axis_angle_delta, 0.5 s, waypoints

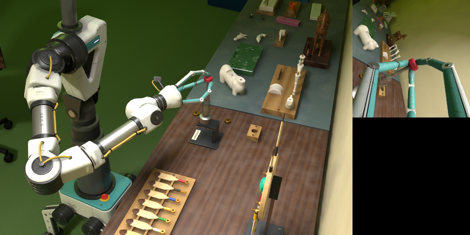R 504 105 272, 43 90 2, 78 -38 50, 17, tips 0 -13 198, 14 9 199, -12 7 199. Base. Camera 975 -1086 1088, -35 71 -61, 89 45 0

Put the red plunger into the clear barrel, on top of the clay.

position: 0.0 0.0 -1.2; gripper: 0.2; thumb: 0.1 1.2 -0.4; index: -2.3 -1.3 -1.0; middle: 1.7 -0.7 -0.6
base: 0.0 0.0 0.0
